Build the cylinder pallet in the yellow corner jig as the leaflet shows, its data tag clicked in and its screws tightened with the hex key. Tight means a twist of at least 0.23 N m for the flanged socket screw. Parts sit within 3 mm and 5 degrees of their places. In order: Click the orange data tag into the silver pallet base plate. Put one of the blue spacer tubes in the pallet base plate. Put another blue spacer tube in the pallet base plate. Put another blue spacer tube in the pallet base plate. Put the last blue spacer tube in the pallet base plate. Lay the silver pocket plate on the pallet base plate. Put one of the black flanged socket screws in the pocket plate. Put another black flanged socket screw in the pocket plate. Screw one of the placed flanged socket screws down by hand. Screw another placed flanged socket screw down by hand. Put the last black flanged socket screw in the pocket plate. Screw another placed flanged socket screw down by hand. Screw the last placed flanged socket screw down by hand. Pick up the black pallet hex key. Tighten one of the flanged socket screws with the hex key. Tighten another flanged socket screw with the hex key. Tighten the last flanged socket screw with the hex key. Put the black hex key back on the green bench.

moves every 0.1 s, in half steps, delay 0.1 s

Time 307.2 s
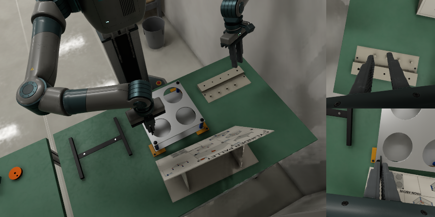C561 R476708341500600501588499547004e390646349 L574707420523594475428500430029e596639513

R513500472497472500500
R503498488
hold
hold
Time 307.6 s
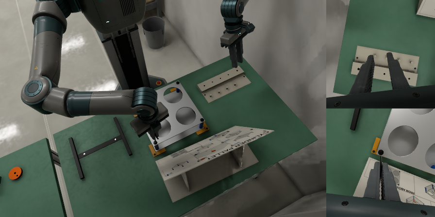C561 R479708335500600500579500561004e395645349 L574707420523594475428500430029e596639513

R498498501
R498500504
R493510508499500498500
R489520511
R490524510
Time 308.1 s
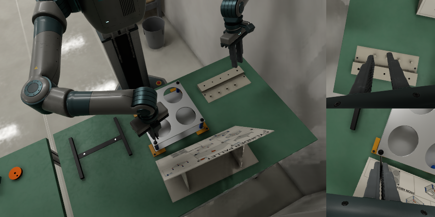C561 R479708335500600500579500561004e394645349 L574707420523594475428500430029e596639513

R492522506499500498500
R497518502
R497514500
R497512500
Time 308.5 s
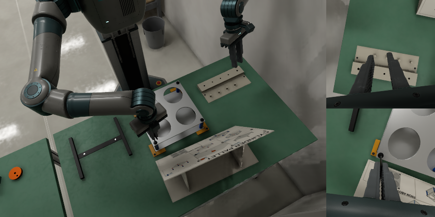C561 R478713337501600499579500561004e393648349 L573707420523594475428500430029e596639513

R496510501500504500500
R496508501500528500500
R496508501500558500500
R493508501502578499500
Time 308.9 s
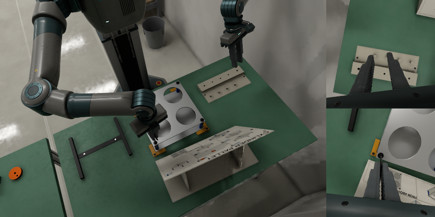C561 R478714336501600498582500557004e393649349 L573707421523594475428500430029e596639513

R494504499502584499500
R493502501502586499500
R494502502500586500500
R494502502500586500500
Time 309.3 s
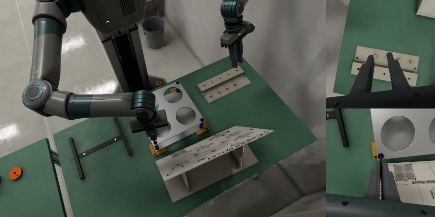C561 R477714336500600499599500512004e392650349 L574707420523594475428500430029e596639513

R494502502500586500500
R495502504500588500500
R495502504500584500500
R495502504499560498500
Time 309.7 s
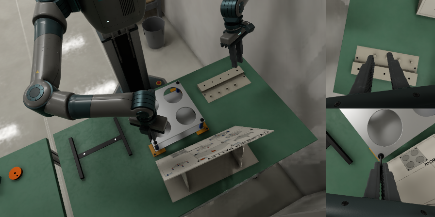C561 R477714336499600499592500462005e393651349 L573707420523594475428500430029e596639513

R497502502500532497500
hold
hold
hold
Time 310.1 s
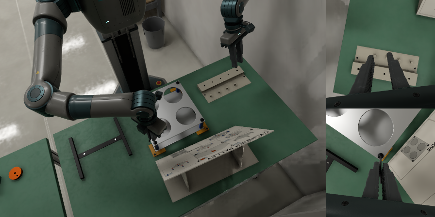C561 R476715336499600499580500440007e393652349 L574707420523594475428500430029e596639513

R498500504500488500500
R500500503500472500500
R500500503500460500500
R498500501500458497500
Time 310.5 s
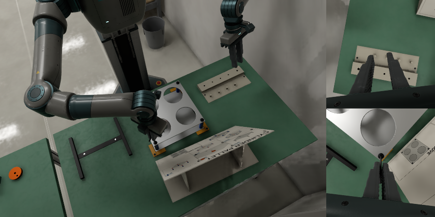C561 R476715336499600499586500449005e393651349 L574707420523594475428500430029e596639513

R498498501500470497500
R498496501
R498490501
R498484501
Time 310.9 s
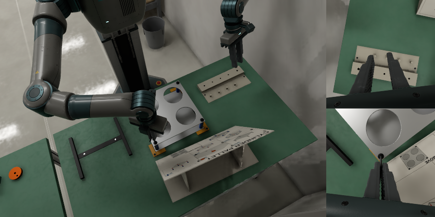C561 R477715336500600499593500464004e392651349 L574707420523594475428500430029e596639513

R498478501
R498476501
R496482501
hold
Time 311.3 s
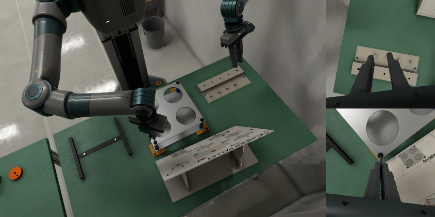C561 R477711336500600499593499464004e392649349 L574707420523594475428500430029e596639513

hold
hold
R508486507500486500500
R524476514500470500500
R561478528500452500500
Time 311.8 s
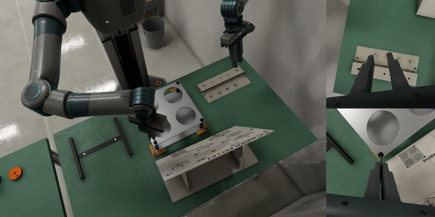C561 R477710336500600499594500465004e393649349 L574707420523594475428500430029e596639513

R594488545501440502500
R626496559501434502500
R640498565500430500500
R646498568499430498500
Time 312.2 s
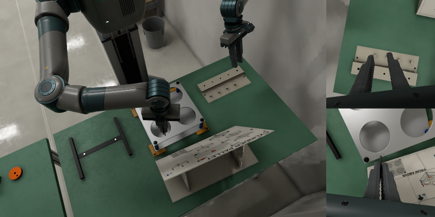C561 R492708343499600500600501498004e407646352 L573707420523594475428500430029e596639513

R643498568499430498500
R635498564499430498500
R623498559500432497500
R597498546500440497500
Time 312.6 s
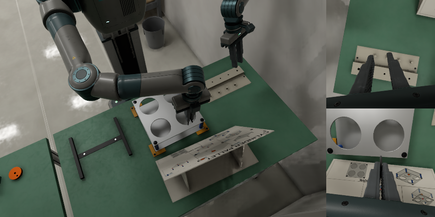C561 R517708355499600500592501540004e433644361 L574707420523594475428500430029e596639513

R570498534499454496500
R536498517498472497500
R513498507
hold
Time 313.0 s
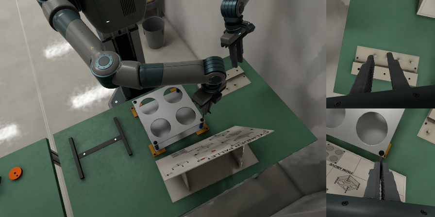C561 R532708361500600500575500566004e447643370 L574707420523594475428500430029e596639512

hold
hold
R492508506
R485518510500500497500
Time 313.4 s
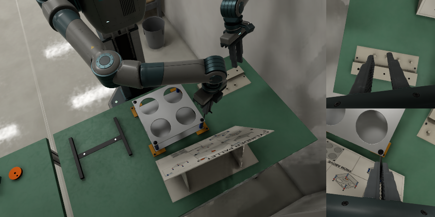C561 R533708361500600500574500567004e447643371 L573707420523594475428500430029e596639512

R486524508
R489520506
R494516502
R497514502
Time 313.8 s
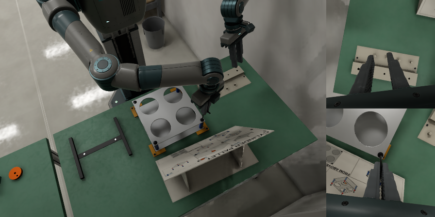C561 R531711363501600499574499567004e445646369 L574707420523594475428500430029e596639512

R498512501
R497510502499504498500
R496506501499528498500
R496504501500558500500
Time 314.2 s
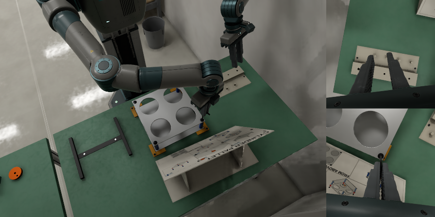C561 R531714362501600499574500567004e445647369 L574707420523594475428500430029e596639512

R494502499500578500500
R494502499500584500500
R493502501500586500500
R493502501502586499500
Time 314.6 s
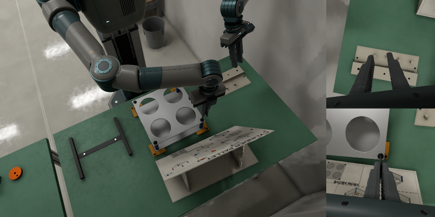C561 R531715362501600498594500533004e445647369 L574707420523594475428500430029e596639512

R493502501502588499500
R494502502502588499500
R494502502500588500500
R494502505500584500500e505516506
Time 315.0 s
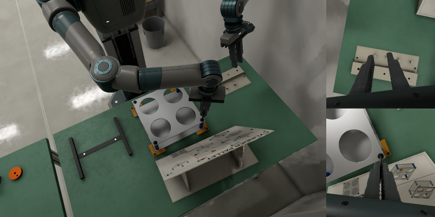C561 R530715362500600498598500482004e445648369 L573707420523594475428500430029e596639512

R495502504500560500500
hold
hold
hold
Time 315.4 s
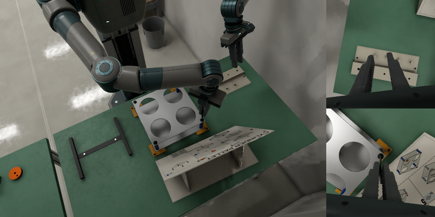C561 R530715362499600498585500447008e445649370 L574707420523594475428500430029e596639512

hold
R496500501500492497500
R496500501500480497500
R498500501502470499500
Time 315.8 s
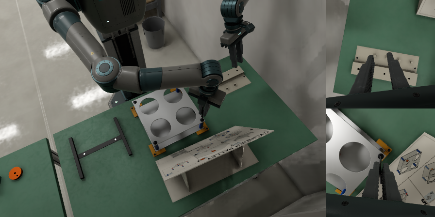C561 R530715362499600499586500449007e445649370 L574707420523594475428500430029e596639512

R498500501500466500500
R498500501500466500500
R499500498499466498500
R497498500499476498500
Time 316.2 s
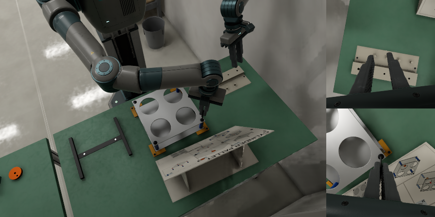C561 R530715363499600499595500468005e445649370 L574707420523594475428500430029e596639512

R497496500
R497490500
R497484500
R497478500500500500500
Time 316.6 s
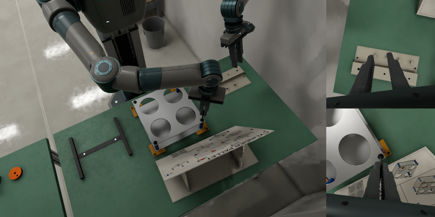C561 R530714362500600499597500476004e445649369 L574707420523594475428500430029e596639512

R496476501
R496482501
hold
R497496502
